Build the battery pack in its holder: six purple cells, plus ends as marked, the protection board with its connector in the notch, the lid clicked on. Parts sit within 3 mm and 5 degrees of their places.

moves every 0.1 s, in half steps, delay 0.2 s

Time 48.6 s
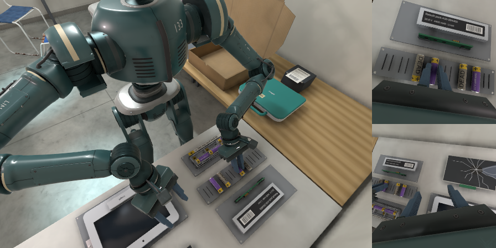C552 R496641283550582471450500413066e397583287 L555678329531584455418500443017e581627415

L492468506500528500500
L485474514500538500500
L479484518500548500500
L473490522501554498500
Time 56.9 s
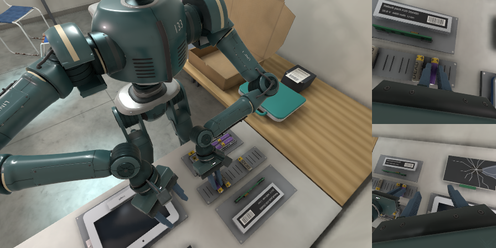C552 R496641283550582471450500413066e397583287 L532677313531583454417500445017e573619384

L485482524500548500500
L483490530501552498500e539466533
L482494534501554498500e536464531
L480496533499556496500
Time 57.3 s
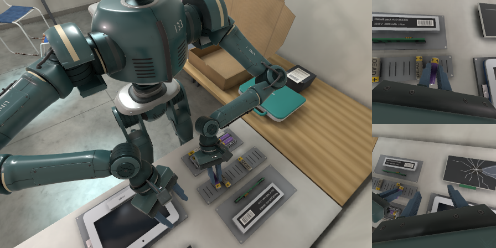C552 R496641283550582471450500413066e397583287 L530671316518583447405500469017e580614388

L479496535499556496500
L479496537500554494500
L479496537500554494500
L478498539498554493500e519462517
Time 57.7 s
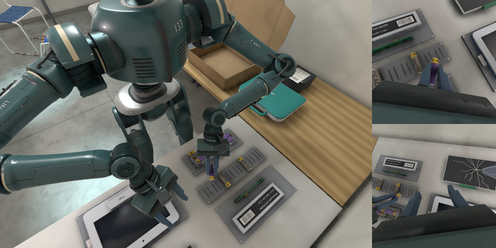C552 R496641283550582471450500413066e397583287 L525670323498583444400503508017e586608395

L480500540496554492500
L479500541495552490500
L478500545493552489500
L475502548491550489500
